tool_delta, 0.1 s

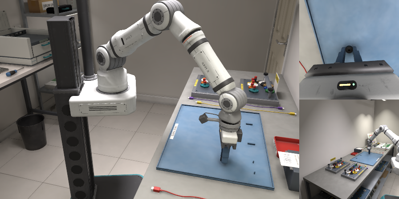R 263 589 785, -1 100 1, 16 0 99, 23. Base. Camera 615, 0 42 91, 100 0 0

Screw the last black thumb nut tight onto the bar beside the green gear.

R501500489500500500477 B500500500
